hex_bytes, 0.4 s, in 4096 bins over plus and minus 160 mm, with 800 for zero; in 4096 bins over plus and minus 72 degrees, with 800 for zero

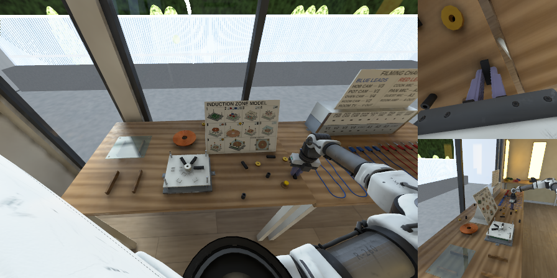R 441 612 404, 0 100 -1, 98 0 -18, 14. Base. Camera 630, 0 68 73, 100 0 0

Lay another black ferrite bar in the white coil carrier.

7FF7B174A80080180EFFF800800800
